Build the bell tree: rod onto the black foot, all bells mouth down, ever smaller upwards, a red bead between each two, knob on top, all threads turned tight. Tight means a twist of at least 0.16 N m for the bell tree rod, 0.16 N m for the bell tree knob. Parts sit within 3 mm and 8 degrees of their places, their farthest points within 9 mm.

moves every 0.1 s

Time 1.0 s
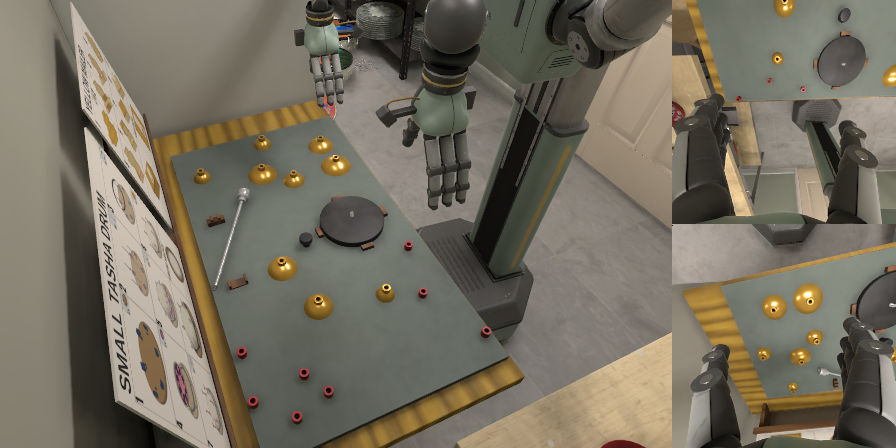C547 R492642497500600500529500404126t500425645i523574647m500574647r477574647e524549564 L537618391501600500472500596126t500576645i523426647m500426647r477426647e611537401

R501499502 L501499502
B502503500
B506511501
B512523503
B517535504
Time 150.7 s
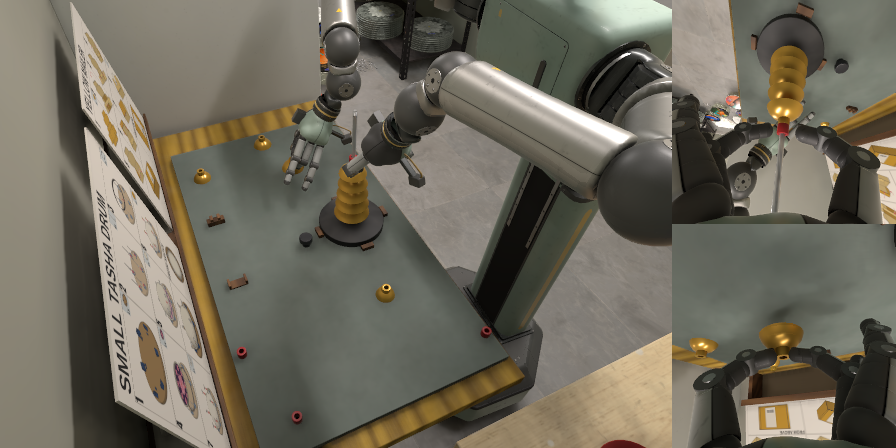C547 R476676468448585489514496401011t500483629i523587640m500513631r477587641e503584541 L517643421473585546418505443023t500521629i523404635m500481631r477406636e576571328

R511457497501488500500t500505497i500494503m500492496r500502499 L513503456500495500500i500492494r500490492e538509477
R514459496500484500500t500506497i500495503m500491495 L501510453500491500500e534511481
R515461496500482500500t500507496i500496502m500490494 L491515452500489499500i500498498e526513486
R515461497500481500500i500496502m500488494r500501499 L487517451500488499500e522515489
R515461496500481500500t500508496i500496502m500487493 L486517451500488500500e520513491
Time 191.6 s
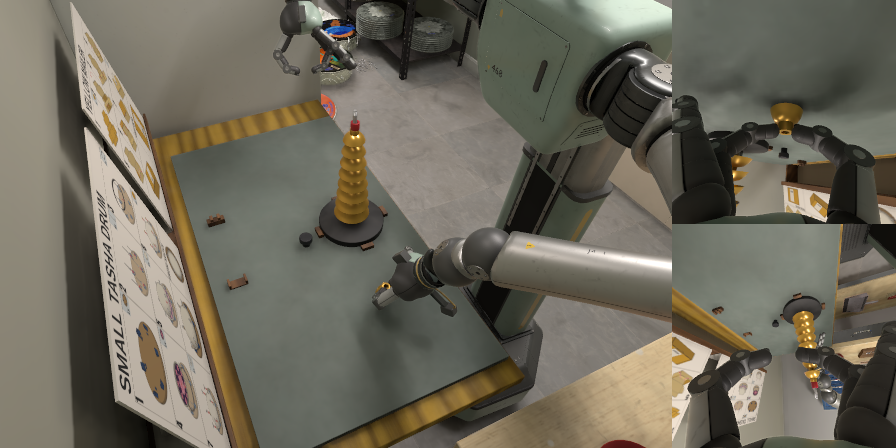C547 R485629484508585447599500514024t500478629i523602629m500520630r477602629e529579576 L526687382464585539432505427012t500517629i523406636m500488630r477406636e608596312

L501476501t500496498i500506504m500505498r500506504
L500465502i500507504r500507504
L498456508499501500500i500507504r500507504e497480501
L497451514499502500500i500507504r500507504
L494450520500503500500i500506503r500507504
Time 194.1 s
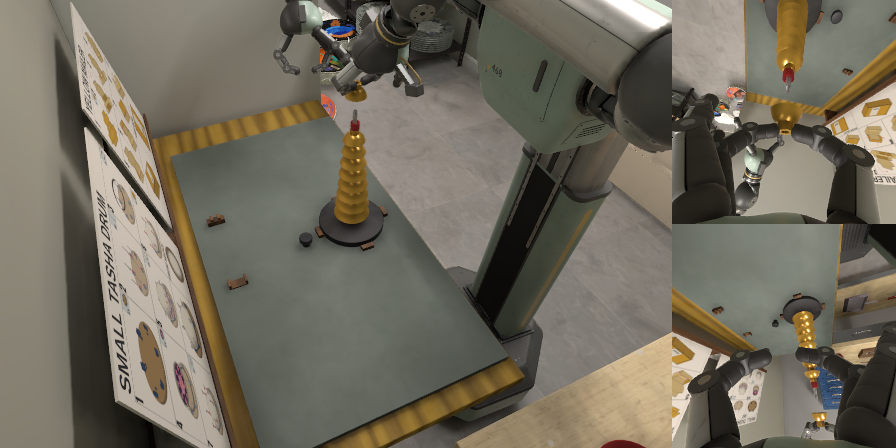C547 R485629484508585447599500514024t500478629i523602629m500520630r477602629e529579576 L510605431472585545418503443012t500517629i523421644m500488631r477420644e576551339

hold
hold
L502500498
hold
hold
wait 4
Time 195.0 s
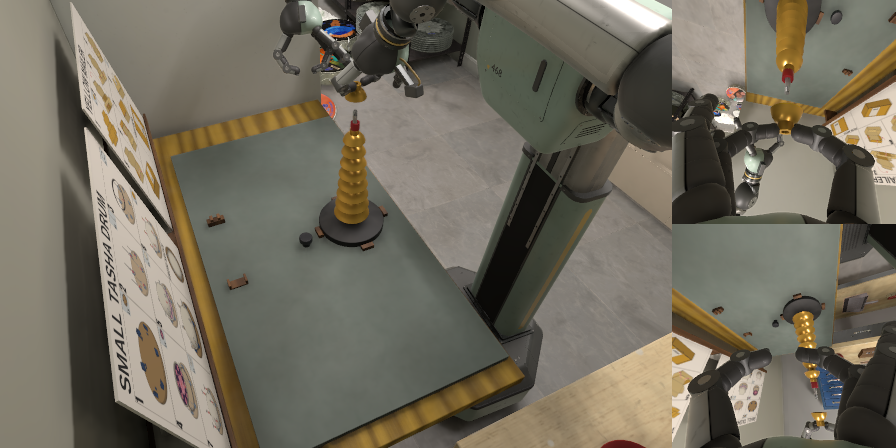C547 R485629484508585447599500514024t500478629i523602629m500520630r477602629e529579576 L510605431472585545418503443012t500517629i523421644m500488631r477420644e576551338

L502504499500500501500
L502510499501500501500
L502518499502500501500e499510494
L503523499502501502500
L503519499
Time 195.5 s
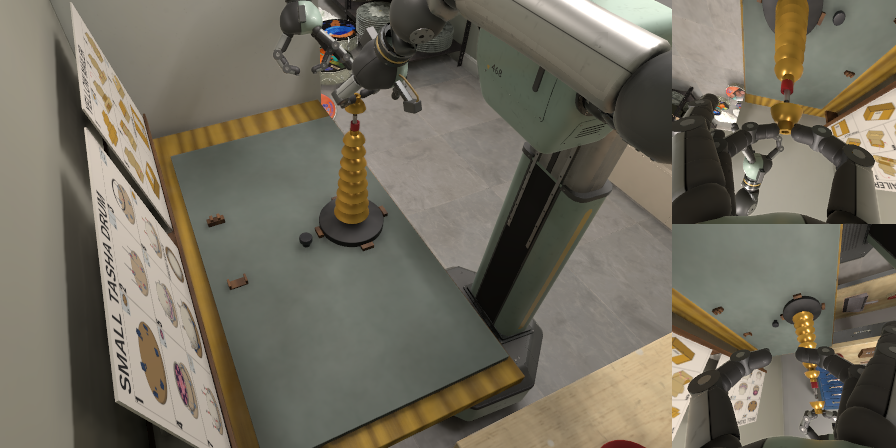C547 R485629484508585447599500514024t500478629i523602629m500520630r477602629e529579576 L511612431470584546418502443012t500517629i523421644m500488631r477420644e576555336

L502513499
L501512500
L502514500
L502513500
L502509499t500497498i500499500m500505497
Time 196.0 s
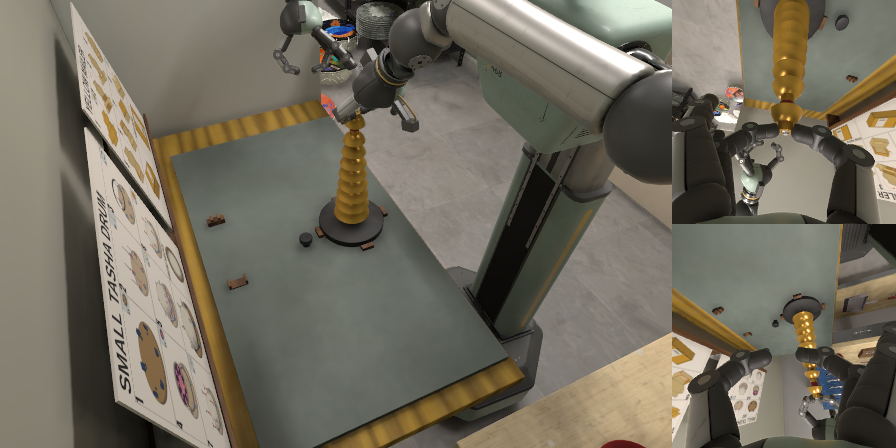C547 R485629484508585447599500514024t500478629i523602629m500520630r477602629e530579576 L511620431470583547417502444012t500517629i523421644m500488631r477420644e574559335

L502505499500499500500t500499499m500502499
Lt500501500i500501500m500499500
Li500501500
L502499499t500502500m500498500
L505498494t500503500i500491495m500495500r500492495
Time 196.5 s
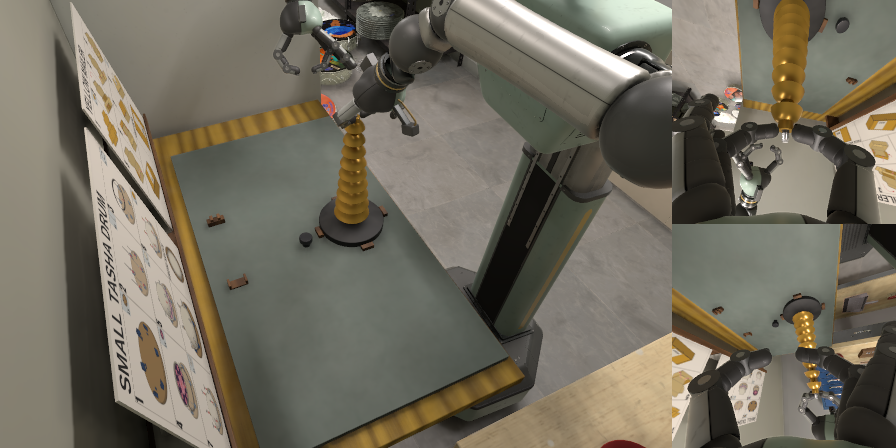C547 R485629484508585447599500514024t500478629i523602629m500520630r477602629e530579576 L511622431470583546418502443013t500518629i523421644m500487631r477420644e574559334

L509497488t500505500i500487493m500493500r500486492
L517494478t500503500i500486492r500484490
L522493469501499500500t500499500i500486491m500499500r500486490e533504479
L520496465501496498500t500502500i500490493m500498500r500491493
L514500466500493497500t500505500i500492494m500495500r500494495
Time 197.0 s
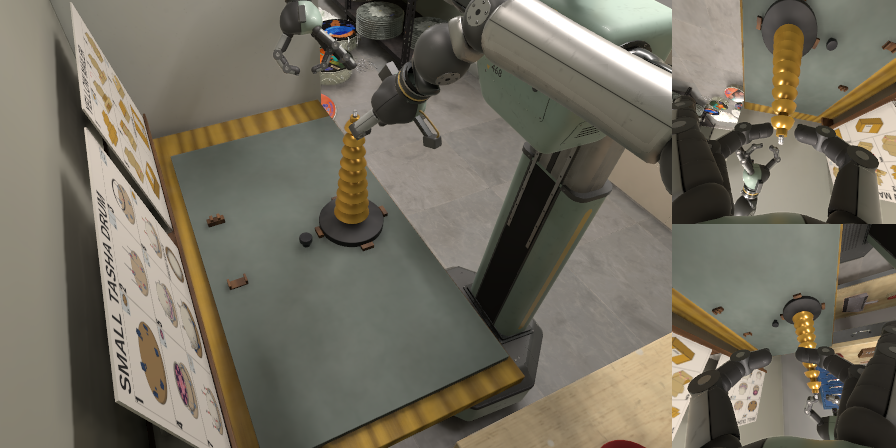C547 R485629484508585447599500514024t500478629i523602629m500520630r477602629e529579576 L518620418469583546419503441022t500520629i523402633m500481631r477401632e587561325

L505506470500488495500t500509500m500491500r500496497
L497510472500484494500
L493512472500482493500i500499499
L493512472499482493500
L493513473499482493500
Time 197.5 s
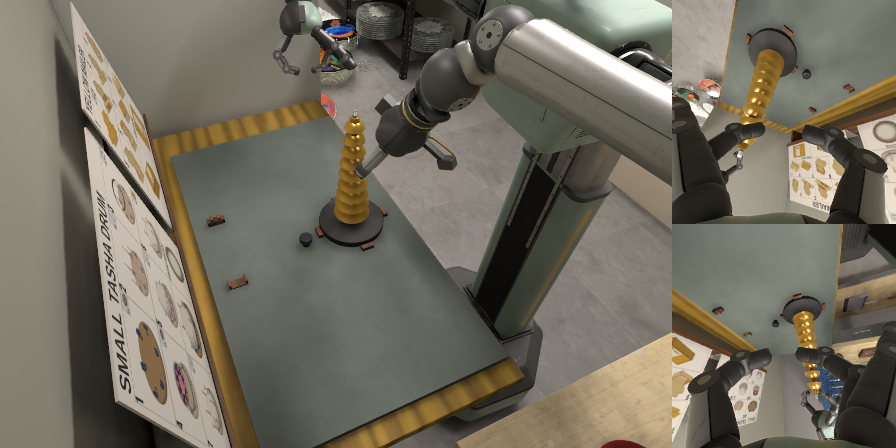C547 R484629484508585447599500514024t500478629i523602629m500520630r477602629e529579576 L517625402467587537440511421039t500529629i523399630m500472631r477397629e592565322

L492514475500481494500i500498498e498500501
L490515479500481494500
L488515483500482494500
L486517487500482493500
L483519490500482493500
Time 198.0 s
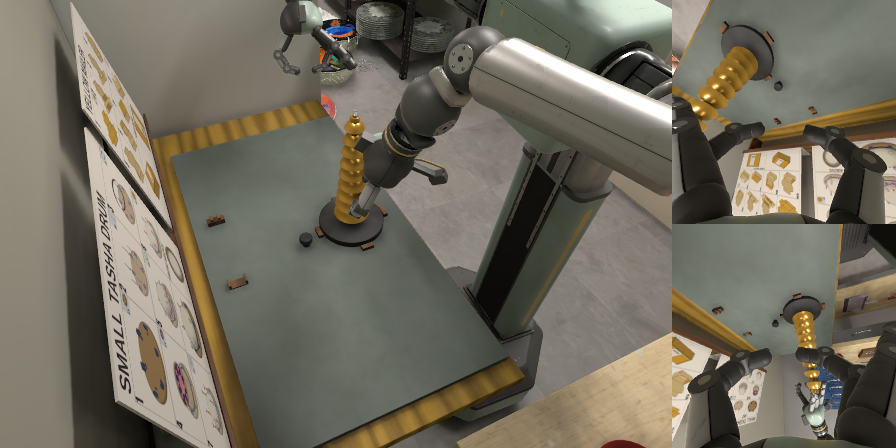C547 R485629484508585447599500514024t500478629i523602629m500520630r477602629e529579576 L510634392468591525472517405040t500530629i523399631m500472631r477397629e588566323

L482520494500482494500
L481521497500482494500
L480522499500481494500
L480522501499482494500
L480522503499482494500
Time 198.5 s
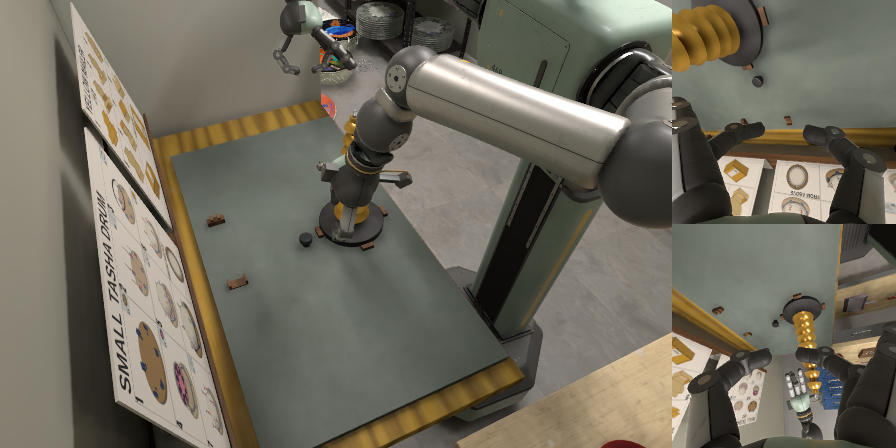C547 R485629484508585447599500514024t500478629i523602629m500520630r477602629e529579576 L499646390473595514508517402040t500530629i523399631m500472631r477397629e573568331

L480522505500482494500e469505522
L482522506500482494500e471507522
L484522508500482494500e471508524
L487521512500481494500
L489520515500482494500
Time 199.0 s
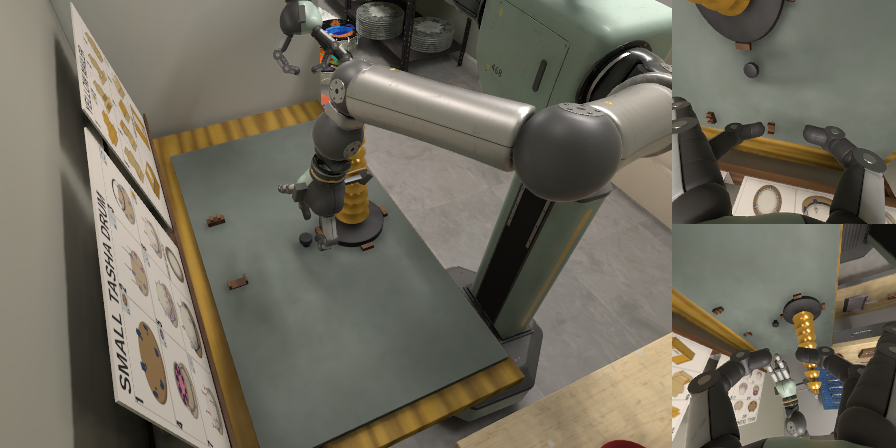C547 R485629484508585447599500514024t500478629i523602629m500520630r477602629e530579576 L489658394481598506544514411040t500530629i523399631m500472631r477397629e558572344

L491521518500482494500e475504531
L493519520500482494500e477502532
L495518522500482494500e478509531
L497519524501482494500e479513531
L497519524501482494500e481510533
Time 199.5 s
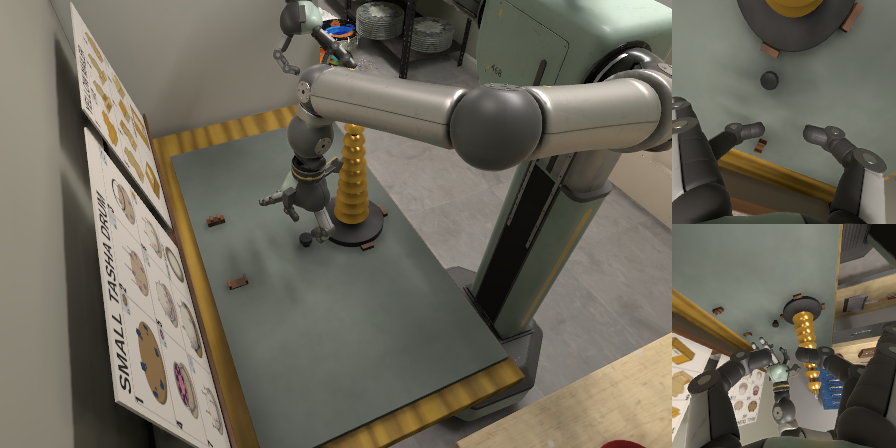C547 R485629484508585447599500514024t500478629i523602629m500520630r477602629e530579576 L485670406493600501573506432040t500530629i523399631m500472631r477397629e545576361

L497518522500484494500e483509534
L498520519500487496500
L499522514500490497500
L500520507500495498500
L501515502500498500500
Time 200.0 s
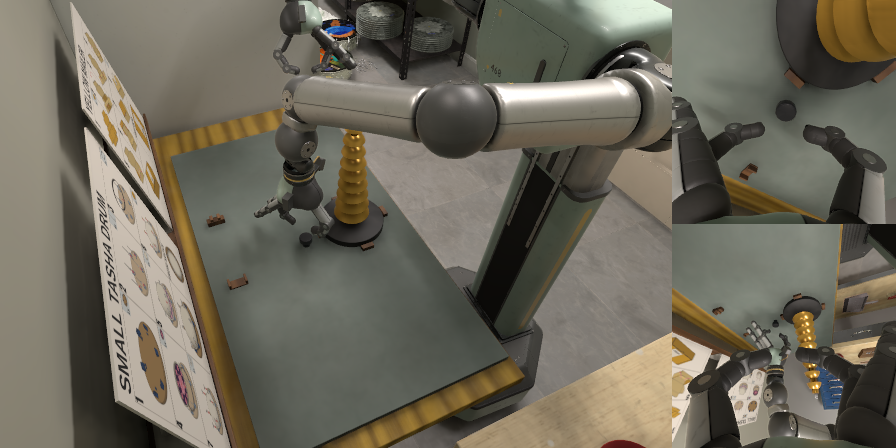C547 R484629484508585447599500514024t500478629i523602629m500520630r477602629e530579576 L484681415501600500586499449040t500530629i523399631m500472631r477397629e539583374

L502507499
L502502499
hold
hold
hold
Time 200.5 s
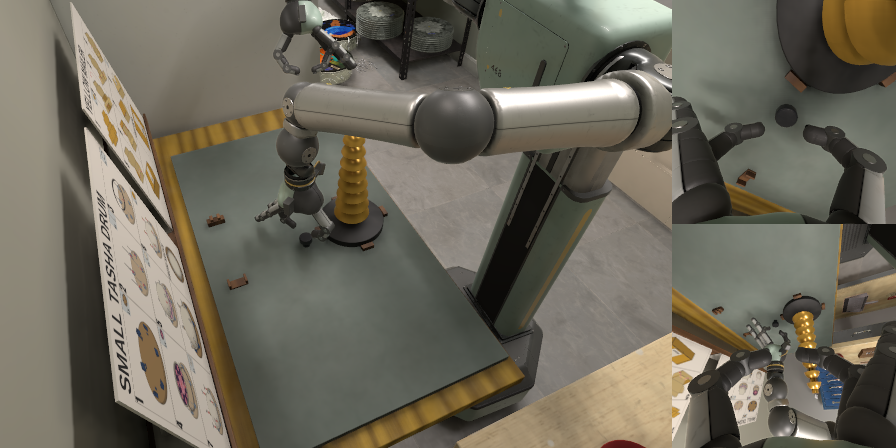C547 R485629484508585447599500514024t500478629i523602629m500520630r477602629e530579576 L484684415500600500586500449040t500530629i523399631m500472631r477397629e539584373

hold
hold
L502503499
L502508499
L502513500
L501514500
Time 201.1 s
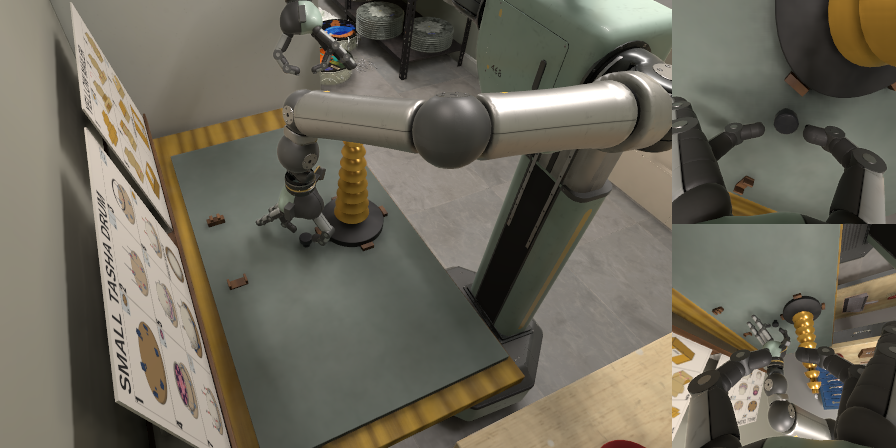C547 R485629484508585447599500514024t500478629i523602629m500520630r477602629e530579576 L484688415500600500586500449040t500530629i523399631m500472631r477397629e539587374

L501512499
L502510499
hold
Lt500498500i500498498m500502500
L501499500t500494500m500506500
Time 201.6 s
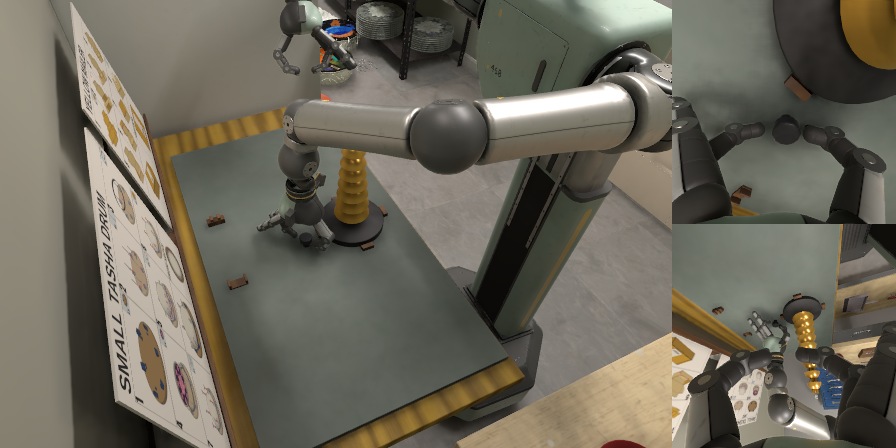C547 R485629484508585447599500514024t500478629i523602629m500520630r477602629e530579576 L484691415500600500586500449039t500529629i523399631m500472631r477397629e538589374

L501499500500501500500
Li500498498m500506500
Lm500506500
Lt500498500
Lt500497500m500501500
Lt500500498i500498498m500504497r500501501
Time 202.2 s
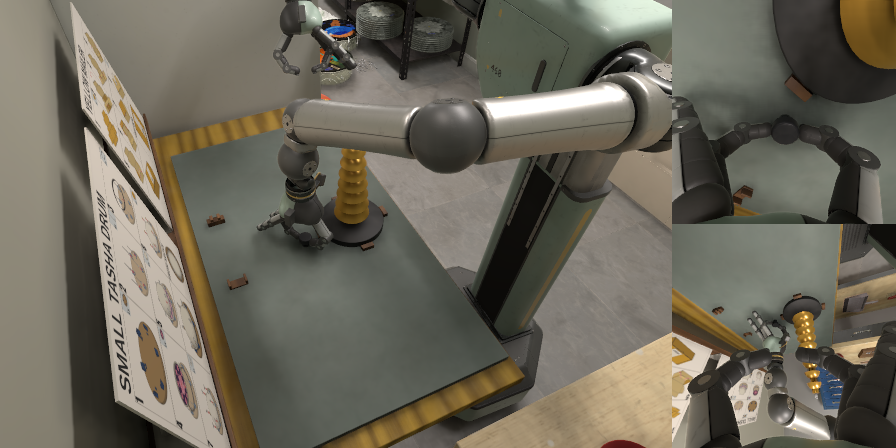C547 R485629484508585447599500514024t500478629i523602629m500520630r477602629e530579576 L484691415500600500586500449026t500524630i523400631m500480632r477397629e538589374

Lt500497497i500501501m500509495r500504503
Lt500495496i500505504m500513493r500507506
L502498499t500494497i500507505m500511495r500506505
L502493499t500492497i500507505m500512495r500506505
L501486500501499500500i500507505r500506505
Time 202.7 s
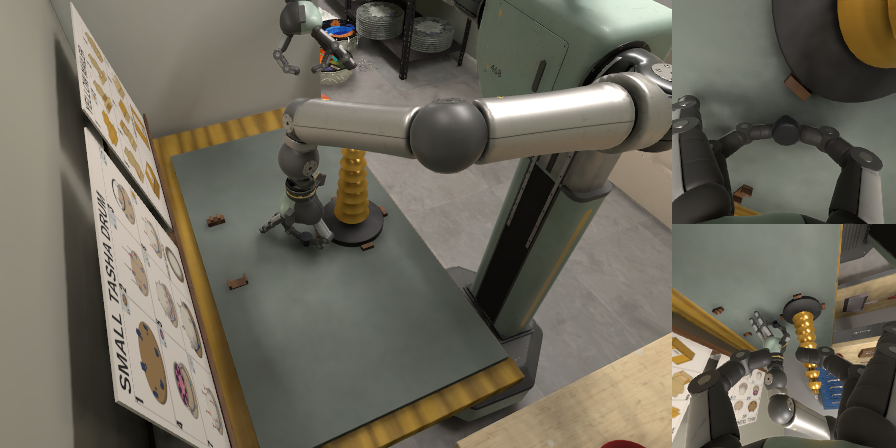C547 R485629484508585447599500514024t500478629i523602629m500520630r477602629e530579576 L484691415501600500586499449023t500524628i523406636m500482629r477404635e538589374

L501474500i500507504r500507505e501483502
L502463499500499500500i500507504
L505454501500497500500e505468501
L508448504500494500500i500506503r500503502e507462503
L511445505500492500500e510458504
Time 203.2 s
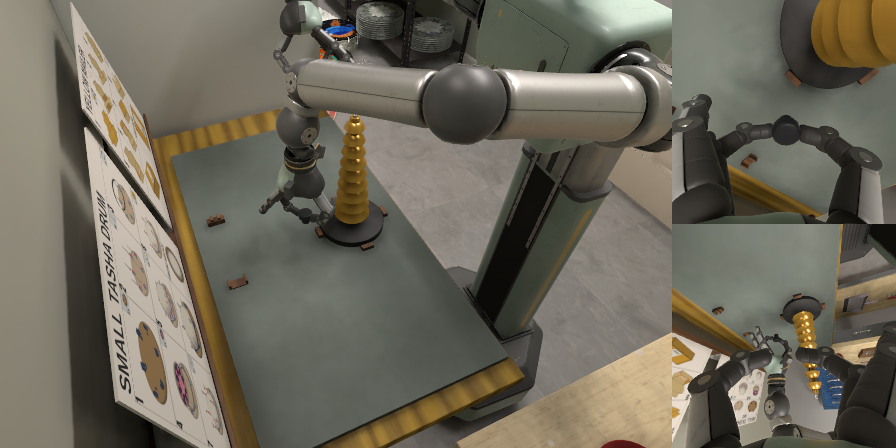C547 R485629484508585447599500514024t500478629i523602629m500520630r477602629e530579576 L485670416500600500588500453023t500523628i523416642m500483630r477411640e541574373

L512444506500491500500i500506503e513456506
L512445506500490499500e515457509
L512447506500490499500e516459512
L512445506500490500500e517462511
L512446506500491500500e519464513
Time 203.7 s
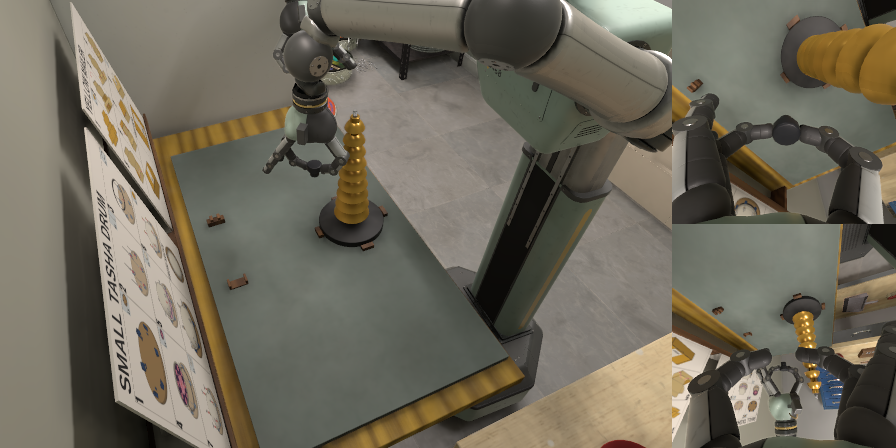C547 R485629484508585447599500514024t500478629i523602629m500520630r477602629e529579576 L490640419500600500596500470023t500523628i523421645m500483630r477413641e550550376

L513447506500491499500e519467514
L514447507500490499500e522466518
L519450510500489500500e523470515
L525454514500489500500e525471513
L530464517500491500500e522477508
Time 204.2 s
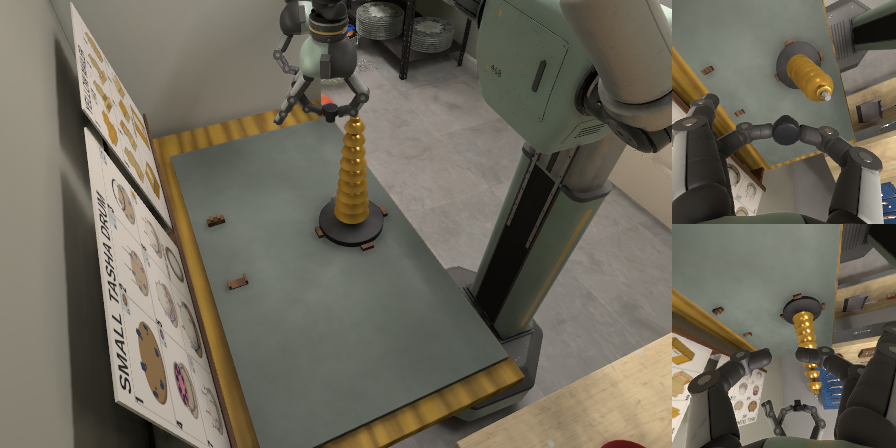C547 R484629484508585447599499514024t500478629i523602629m500520630r477602629e529579576 L499613425500600500599500489023t500523628i523421645m500483630r477413641e564532382

L530476517500493500500e515486503
L523486512501494499500e508494501
L514492507501496499500
L507497503
hold
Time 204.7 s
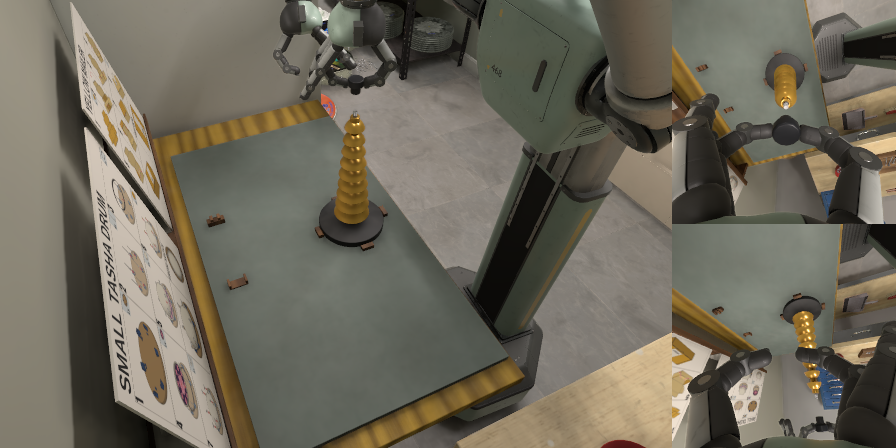C547 R484629484508585447599500514024t500478629i523602629m500520630r477602629e529579576 L509605431501600500600499499023t500523628i523421645m500483630r477413641e569528382

hold
hold
hold
hold
hold
hold
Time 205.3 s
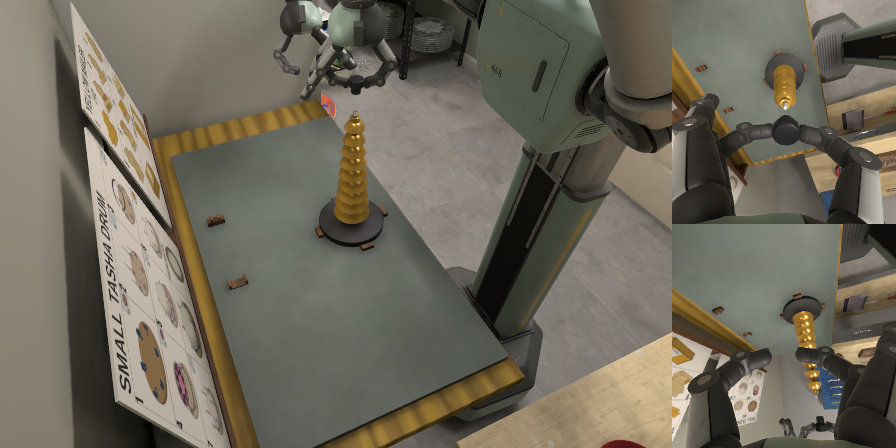C547 R485629484508585447599500514024t500478629i523602629m500520630r477602629e529579576 L509606431501600500600499498023t500523628i523421645m500483630r477413641e569528382

L502504499
L502510500
L502516499
L502520499
L501517499
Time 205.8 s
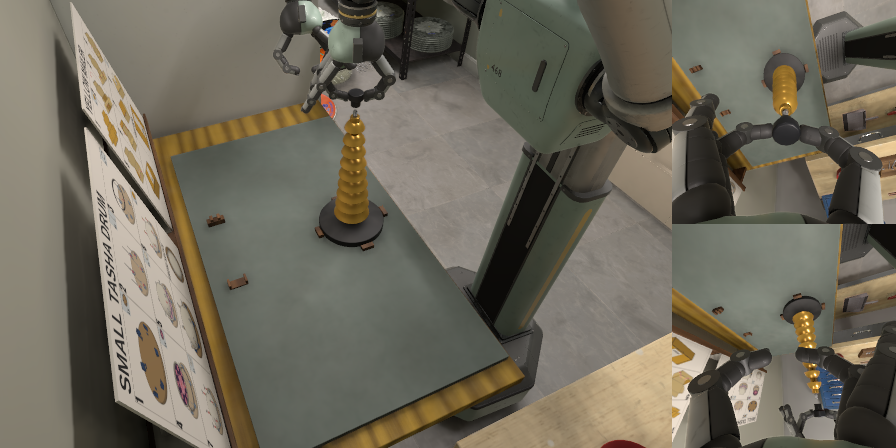C547 R485629484508585447599500514024t500478629i523602629m500520630r477602629e529579576 L509613431501600500600499498023t500523628i523421645m500483630r477413641e566531379

L501512499
L502507499
L502505499
L502503499
L502501499500502500500
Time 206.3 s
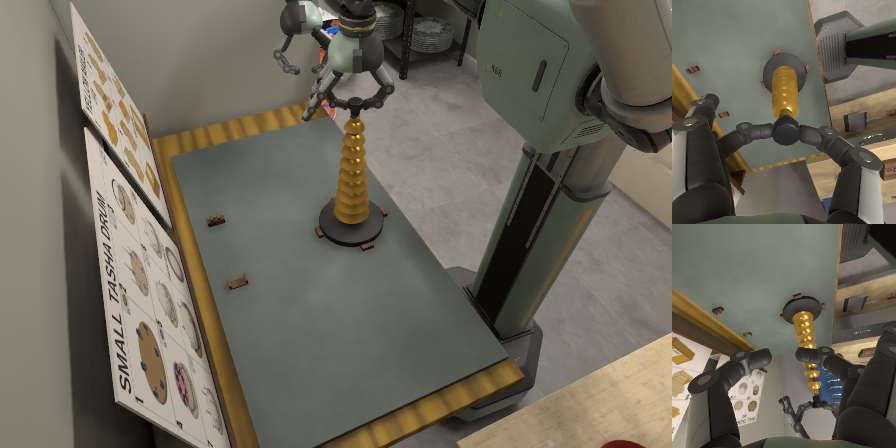C547 R485629484508585447599500514024t500478629i523602629m500520630r477602629e529579576 L509617431501600500600499498023t500523628i523421645m500482630r477413641e564533378

L502500499500515500500
L501500500500530500500e505493507
L501500500500542501500
L502500500500549501500
L502500500500552500500e508490511
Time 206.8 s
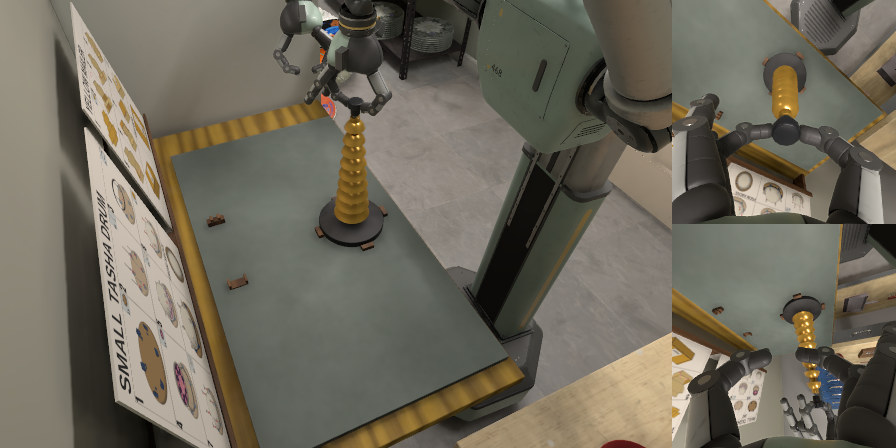C547 R485629484508585447599500514024t500478629i523602629m500520630r477602629e529579576 L509617431501600500576500435023t500523628i523421645m500482630r477413641e567529380

L501500500500553500500
L502500500500553500500
L502500500500552501500e509492511
L502500499500553501500
L502500499500552500500
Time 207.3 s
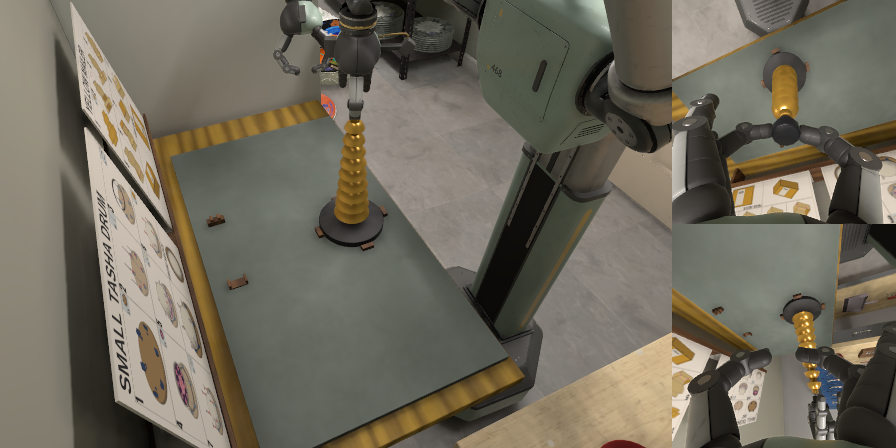C547 R485629484508585447599500514024t500478629i523602629m500520630r477602629e529579576 L510617431500600500487500401023t500523628i523421645m500482630r477413641e573524386

L502500499500552500500
L502499499500553500500
L502499499500552500500e501498504
L502500499500553500500
L502500499500554500500e499500500
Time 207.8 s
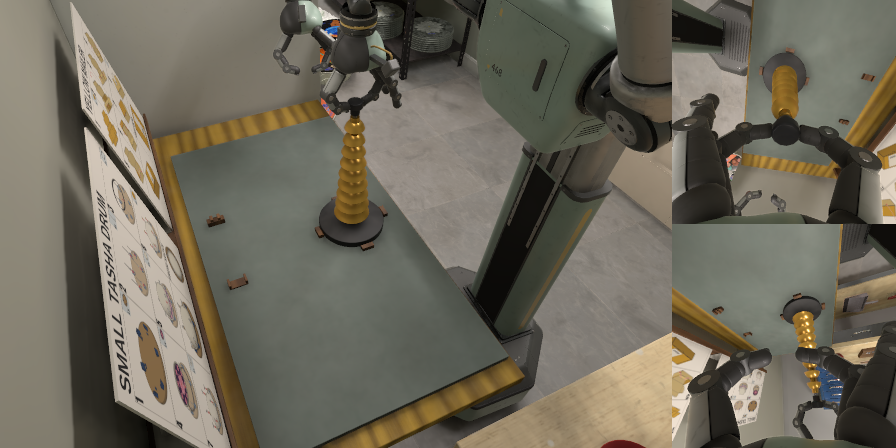C547 R485629484508585447599500514024t500478629i523602629m500520630r477602629e529579576 L510617431501600500410501457023t500523628i523421645m500482630r477413641e576521389

L502499499500552501500e497502498
L501500498500552500500e498502499
L501500498500553500500e499501501
L501499499500554500500e498501500
L501499499500552500500e499500501
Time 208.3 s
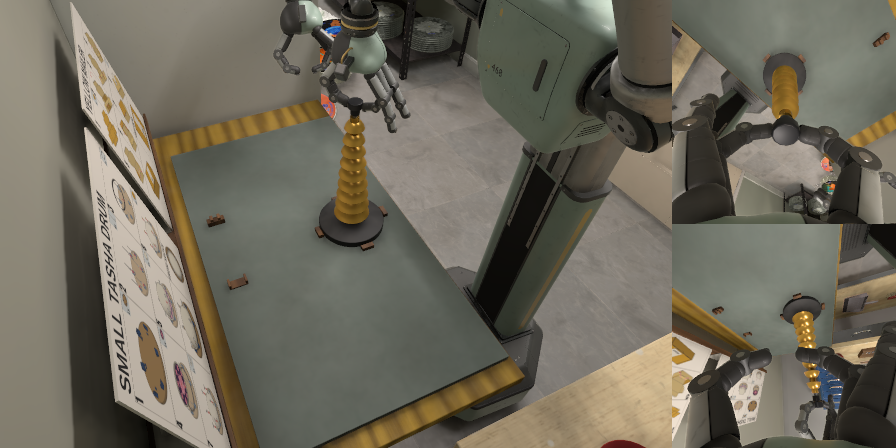C547 R485629484508585447599500514024t500478629i523602629m500520630r477602629e529579576 L510617431501600500415501552023t500523628i523421645m500482630r477413641e576522388

L501500498500553500500e500500501
L501499499500553501500e499501500
L501499499500554501500e497502499
L501500499500553500500
L500499499500553500500e499500503
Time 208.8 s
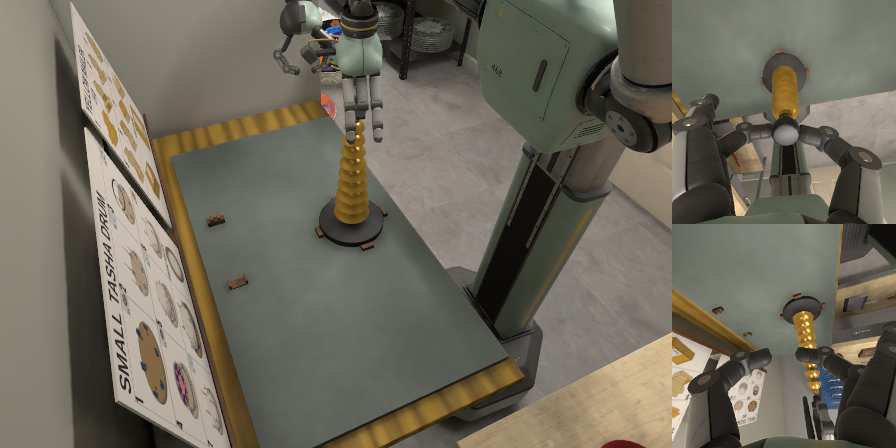C547 R485629484508585447599500514024t500478629i523602629m500520630r477602629e529579576 L510617430501600500497500600023t500523628i523421645m500482630r477413641e577521388

L500499499500554500500e496502500
L500500499500553500500e496502500
L501499499500552500500e498502501
L501499499500545500500
L501499500500538500500
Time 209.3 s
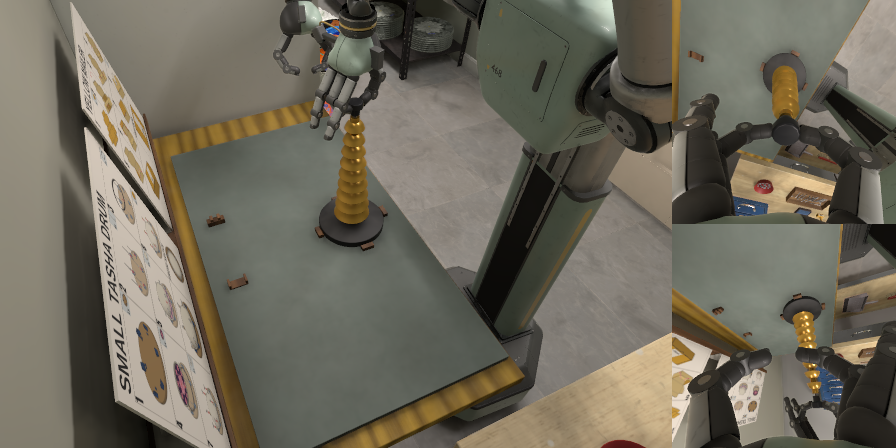C547 R484629484508585447599500514024t500478629i523602629m500520630r477602629e529579576 L510617430501600500578499563023t500523628i523421645m500482630r477413641e577521389

L501499500500522500500
L501499500500508500500
L501499499
hold
Lt500495498i500501500m500509496
Lt500498499m500503499
Lt500501500i500499500m500500501
Li500499500m500499500
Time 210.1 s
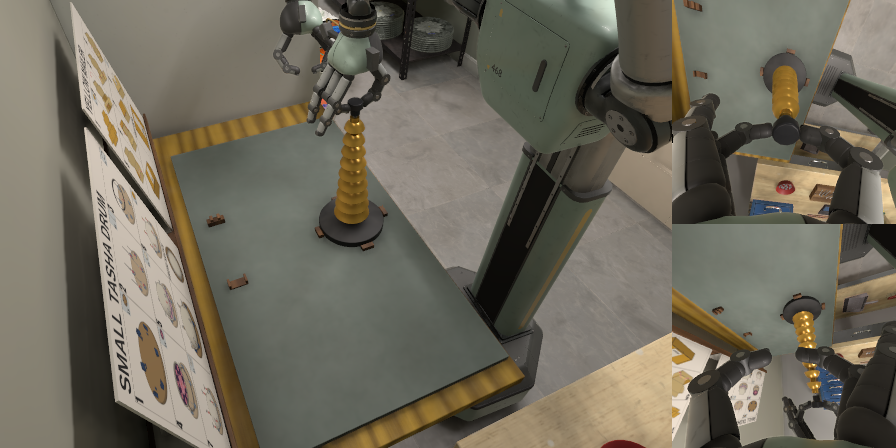C547 R485629484508585447599500514024t500478629i523602629m500520630r477602629e529579576 L510617430501600500585499553025t500524629i523421645m500481631r477413641e578520390

L502500499500497500500t500501500
L502500499500484500500m500499499
L502500499500470500500t500503500m500497500
L502500500500459500500t500504500m500496500
L502500499500452500500m500497500
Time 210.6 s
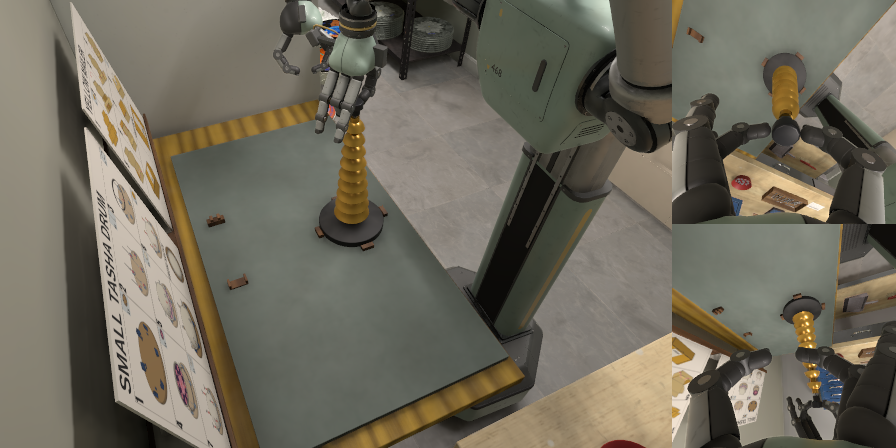C547 R485629484508585447599500514024t500478629i523602629m500520630r477602629e529579576 L510617430501600500550500587032t500527629i523421645m500478631r477413641e575522387

L502499499501449500500t500501500i500492496m500498500r500495497
L503499499500448500500t500498500i500486492r500492494
L503499500500449500500i500483489m500499500r500489492
L503499501500448500500i500485489r500489492
L503500500500449500500i500489492r500492493
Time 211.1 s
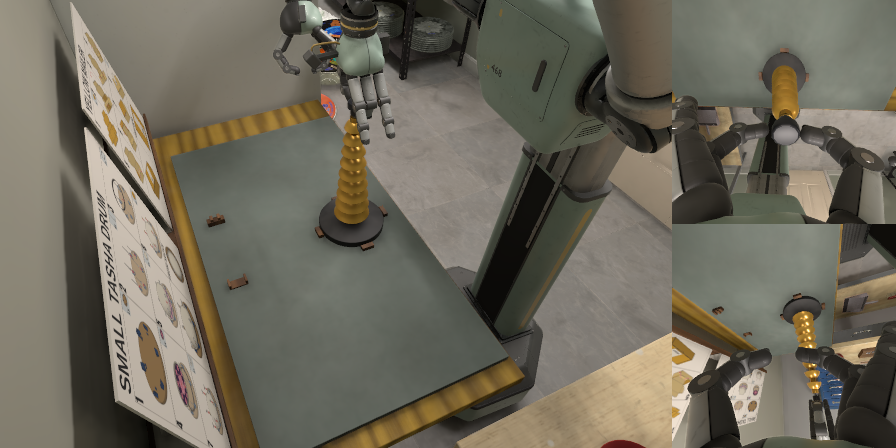C547 R485629484508585447599500514024t500478629i523602629m500520630r477602629e529579576 L510617431501600500456500590032t500526628i523403634m500476631r477401633e570527381

L502500500500448500500i500493495
L502499500500448500500r500496496
L502499500500448500500i500499499r500498498e491508497
L502500500500449500500i500499499
L501500500500448500500e496503502
